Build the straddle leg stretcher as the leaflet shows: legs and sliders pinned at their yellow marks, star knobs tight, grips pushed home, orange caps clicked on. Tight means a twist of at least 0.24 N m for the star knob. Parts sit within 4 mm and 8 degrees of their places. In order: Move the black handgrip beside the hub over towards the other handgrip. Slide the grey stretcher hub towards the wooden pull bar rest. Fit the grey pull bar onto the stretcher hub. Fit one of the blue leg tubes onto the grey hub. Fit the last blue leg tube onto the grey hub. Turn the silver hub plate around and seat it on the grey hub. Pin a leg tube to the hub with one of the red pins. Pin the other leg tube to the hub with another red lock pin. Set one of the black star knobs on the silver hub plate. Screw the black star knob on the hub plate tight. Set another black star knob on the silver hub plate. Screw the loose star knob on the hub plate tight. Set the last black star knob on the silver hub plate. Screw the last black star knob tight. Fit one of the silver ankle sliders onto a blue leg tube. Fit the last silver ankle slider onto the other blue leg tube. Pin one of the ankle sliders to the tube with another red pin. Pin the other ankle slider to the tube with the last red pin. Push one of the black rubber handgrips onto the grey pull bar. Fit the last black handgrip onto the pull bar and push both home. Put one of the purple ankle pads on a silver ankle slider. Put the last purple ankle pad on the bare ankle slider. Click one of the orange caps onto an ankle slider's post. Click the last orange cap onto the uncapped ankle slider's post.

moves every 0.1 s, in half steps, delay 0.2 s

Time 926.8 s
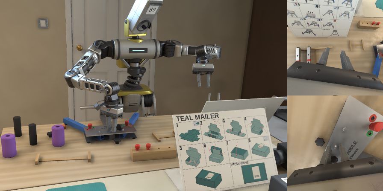C516 R463654616500600500428500569025e407599662 L585605662503581441400500495036e616571758

hold
hold
R500500500500534500500
R500500500500564500500
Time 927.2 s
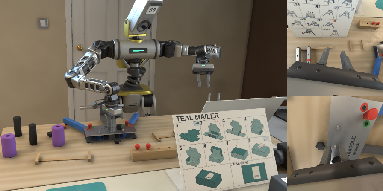C516 R463654616500600500438500579025e408600662 L585605662503581441400500495036e616571758

R500500500500548500500
R500500500500518500500
hold
hold
